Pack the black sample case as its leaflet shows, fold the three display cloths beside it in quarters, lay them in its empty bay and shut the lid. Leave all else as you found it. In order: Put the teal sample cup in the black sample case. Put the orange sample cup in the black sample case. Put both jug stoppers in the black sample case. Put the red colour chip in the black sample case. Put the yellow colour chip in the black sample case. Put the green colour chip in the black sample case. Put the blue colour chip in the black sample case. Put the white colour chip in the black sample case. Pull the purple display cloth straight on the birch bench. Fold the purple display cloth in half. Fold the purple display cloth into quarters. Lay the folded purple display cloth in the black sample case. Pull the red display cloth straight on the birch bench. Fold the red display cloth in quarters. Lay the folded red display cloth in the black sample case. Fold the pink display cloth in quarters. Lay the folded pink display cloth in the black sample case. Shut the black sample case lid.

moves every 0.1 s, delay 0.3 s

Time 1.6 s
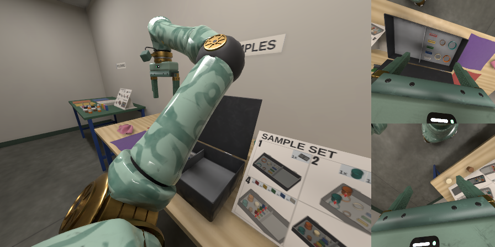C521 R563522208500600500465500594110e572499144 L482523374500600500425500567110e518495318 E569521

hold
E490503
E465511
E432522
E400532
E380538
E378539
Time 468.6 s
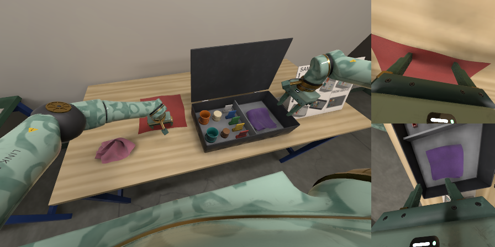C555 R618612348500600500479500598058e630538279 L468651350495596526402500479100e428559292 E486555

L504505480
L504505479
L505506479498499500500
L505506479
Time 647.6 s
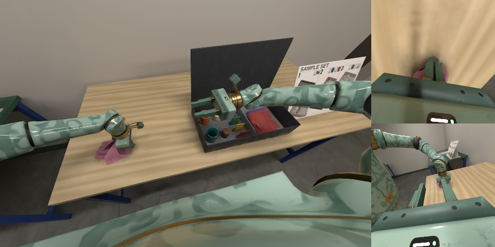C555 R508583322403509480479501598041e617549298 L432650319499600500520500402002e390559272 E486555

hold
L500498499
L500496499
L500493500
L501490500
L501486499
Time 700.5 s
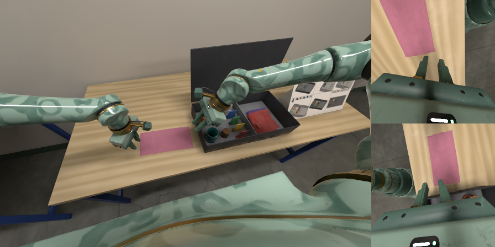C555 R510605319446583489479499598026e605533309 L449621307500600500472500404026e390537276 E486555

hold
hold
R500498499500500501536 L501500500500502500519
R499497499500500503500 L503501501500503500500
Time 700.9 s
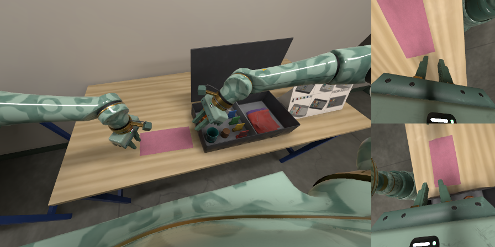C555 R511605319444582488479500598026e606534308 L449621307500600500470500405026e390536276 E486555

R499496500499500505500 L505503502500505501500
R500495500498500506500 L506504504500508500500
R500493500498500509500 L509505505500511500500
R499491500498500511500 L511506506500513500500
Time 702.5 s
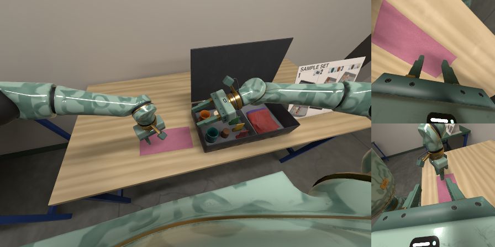C555 R509590320407532480479500598062e619551295 L467632318499600500413499451045e411541289 E486555

R494491500497500511500e497508501 L512512507500514500500
R495492499498500510500 L510513506500512500500
R496493499498500509500 L507514504500509500500
R496494499498500508500 L505513503501506500500
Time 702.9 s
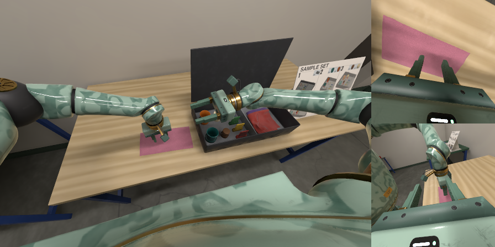C555 R507586321403514479478500598062e618556295 L473637322500600500404500473045e418545292 E486555

R496496499499501506500 L504511502501504500500
R497497499499500504500 L502510501
R499498499500500503500 L501507500
L500504499
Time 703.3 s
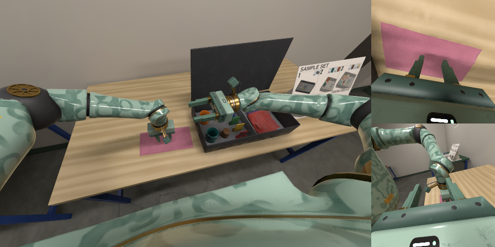C555 R506584321402503479479500598062e617559295 L476643323500600500401500483045e422549292 E486555

R499499499 L500502500
hold
R500500499
hold
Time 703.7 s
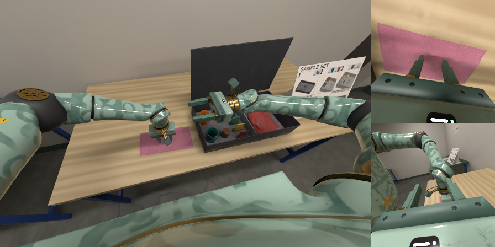C555 R505583321402500479479499598062e616560295 L476645323500600500401500483045e423551292 E486555

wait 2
L500501499
L500502500
L500505500
L500507500
L500508500
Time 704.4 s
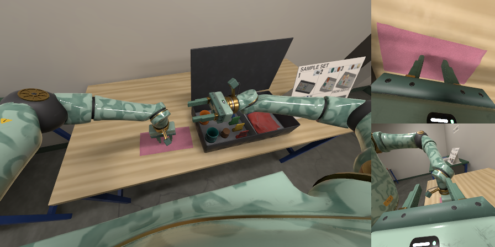C555 R505583320402500479479499598062e616560295 L476646323500600500401500483045e423551292 E486555

L500508500
L500506499
L500503500
L500501500
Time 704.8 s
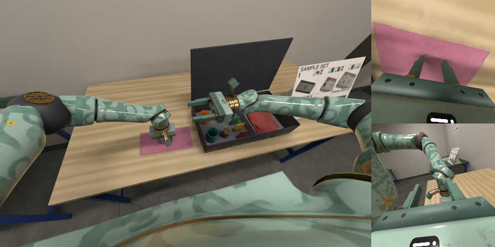C555 R505583320402500479479499598062e616560295 L476649324500600500401500483045e424554292 E486555

hold
hold
hold
L500500500
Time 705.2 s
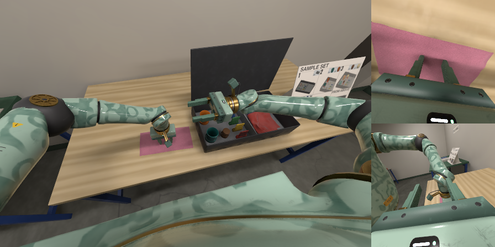C555 R505583321402500479479499598062e616560295 L476650323500600500401500483045e425554292 E486555

L499501500
L500502499
L500502499
L500502500
L500502500
hold
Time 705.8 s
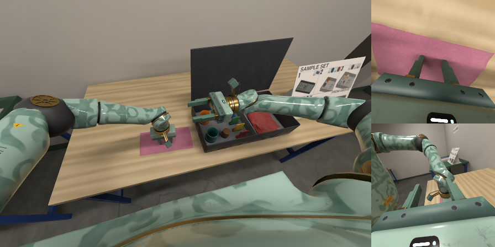C555 R505583321402500479479499598062e616560295 L476651323500600500401500483045e425555292 E486555

L500501499
L500502499
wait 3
L500502499499500500490
L500502499499500500490
L500502499500501500490
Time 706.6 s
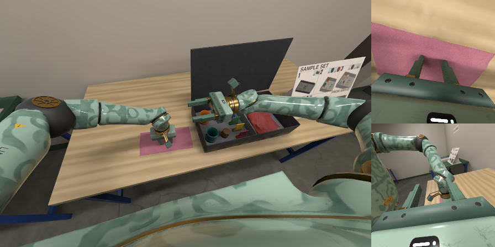C555 R505583321402500479479499598062e616560295 L476651324500600500401500483045e425555292 E486555

L500503499500501500490
L499502499500500500490
L499502499500500500490
L500502500500500500491
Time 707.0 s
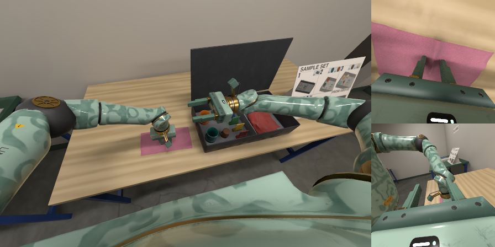C555 R505583321402500479479499598062e616560295 L476651324500600500401500484025e425555292 E486555

L500503500500500500492
hold
L499502499500500500495
hold
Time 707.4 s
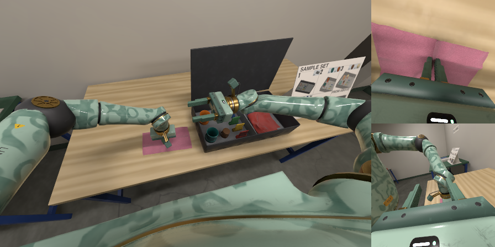C555 R505583321402500479479499598062e616560295 L476651324500600500401500484007e425555292 E486555

hold
hold
hold
hold
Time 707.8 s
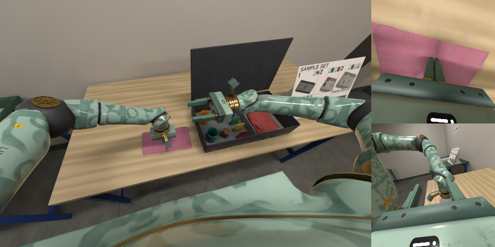C555 R505583321402500479479499598062e616560295 L476651324500600500401500484002e425555292 E486555

L500503499
hold
hold
L499502499
hold
hold
L500502499500500500532
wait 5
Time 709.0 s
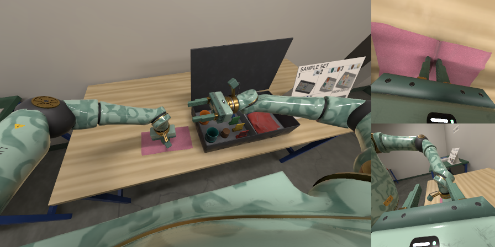C555 R505583321402500479479499598062e616560295 L476651324501600500401501484033e425555292 E486555

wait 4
L499501499
L498499499
L498496500499500501500
L499493500
L500493500
L500495500
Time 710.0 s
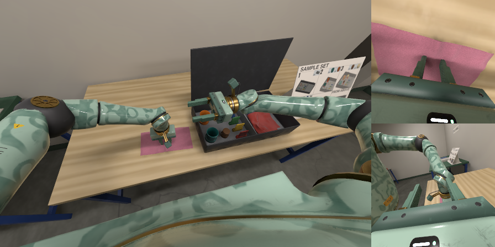C555 R505583320402500479479499598062e616560295 L476651323500600500401500484034e425555292 E486555

hold
hold
L500499499
hold
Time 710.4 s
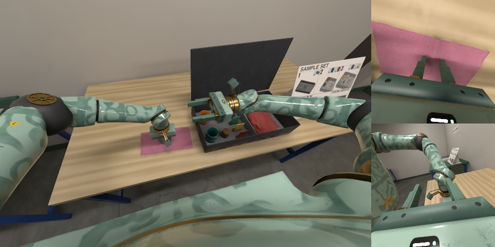C555 R505583321402500479479499598062e616560295 L476649324500600499401499484034e424553292 E486555

L500500500500499500540
L500500500500499500540
L500499499500500500532
hold
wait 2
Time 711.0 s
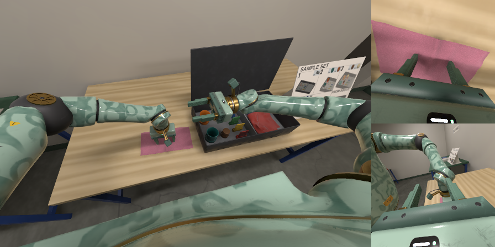C555 R505583320402500479479499598062e616560295 L476649324500600499401499483077e424553292 E486555

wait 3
L500499500
hold
hold
L501499499
hold
hold
L500499500
hold
hold
